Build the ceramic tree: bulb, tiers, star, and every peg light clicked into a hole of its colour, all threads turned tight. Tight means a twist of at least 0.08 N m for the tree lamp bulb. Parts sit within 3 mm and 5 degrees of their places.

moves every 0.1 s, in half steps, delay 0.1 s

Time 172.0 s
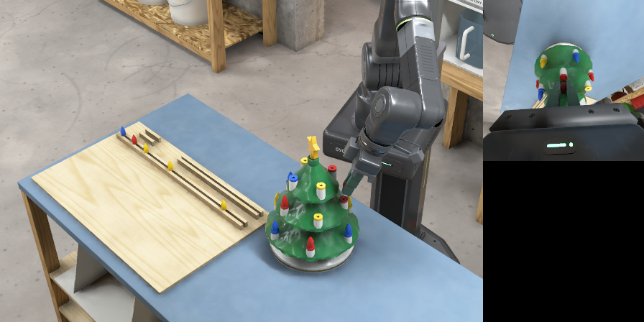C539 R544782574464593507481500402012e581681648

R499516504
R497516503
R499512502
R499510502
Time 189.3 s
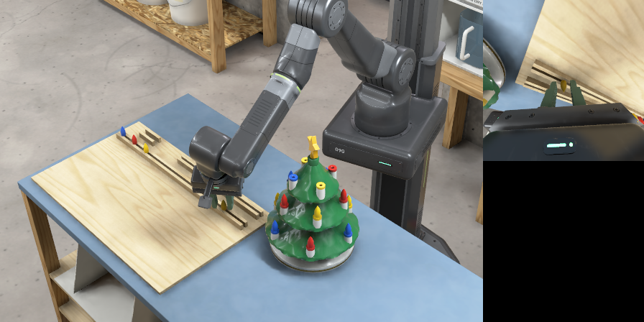C539 R477817602505595529401500517026e532706631

hold
hold
R502498501500500500474
hold
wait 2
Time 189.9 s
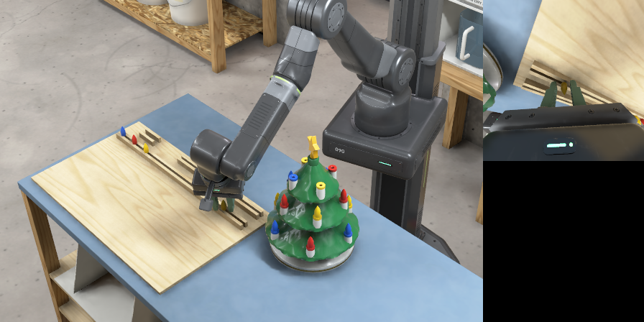C539 R477817602505595529401500517026e532706631

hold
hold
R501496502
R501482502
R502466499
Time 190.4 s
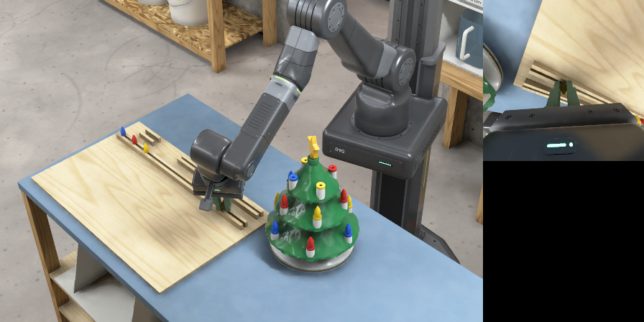C539 R477816602505595529401500517012e532705632

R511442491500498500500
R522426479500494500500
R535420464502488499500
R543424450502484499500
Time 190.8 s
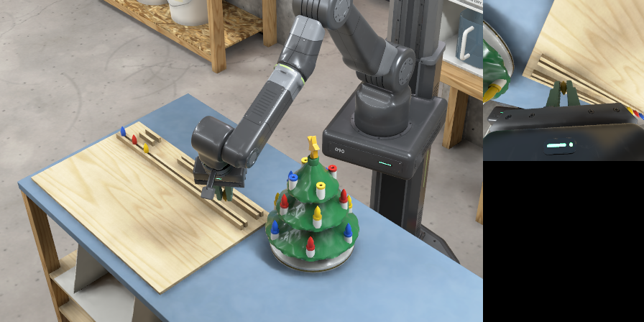C539 R480803599504596529401500514013e539700634

R548430441502482501500
R551434437502482501500
R551438435502482499500
R549440435502482499500
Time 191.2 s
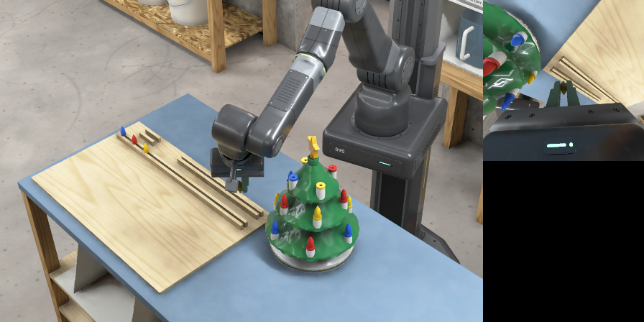C539 R490788585500595531400500500012e547698631

R550442433500482500500
R554442434500482500500
R557444437502482501500
R560446440502482501500
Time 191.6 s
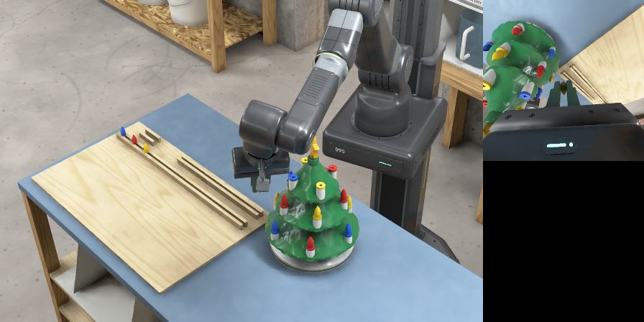C539 R503773568494594532401500484012e555699626

R567448446502482501500
R574450456502482501500
R585460478502484499500
R589472502502488499500
